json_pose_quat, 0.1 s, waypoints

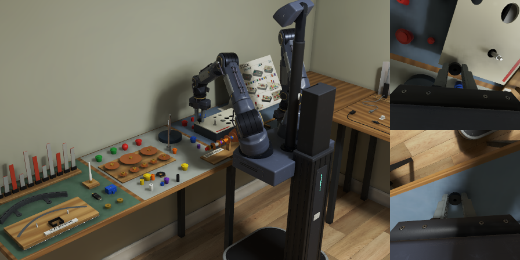R 279 -326 15, 14 -4 -99, 26 96 0, 26. L 560 38 89, 0 0 -100, -96 -26 0, 26. Base. Camera -1454 1953 1372, 66 -61 -44, -68 -73 0
{"right": {"position": [0.279, -0.326, 0.015], "rotation": [0.072, 0.132, 0.989, -0.010], "gripper": 0.026}, "left": {"position": [0.560, 0.038, 0.089], "rotation": [0.002, 0.795, -0.607, -0.001], "gripper": 0.026}, "base": [0.000, 0.000, 0.000]}

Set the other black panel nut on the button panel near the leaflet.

{"right": {"rotation": [0.067, 0.129, 0.989, -0.006], "gripper": 0.018}, "left": {"position": [0.562, 0.037, 0.090], "rotation": [-0.002, 0.792, -0.610, 0.000], "gripper": 0.018}}
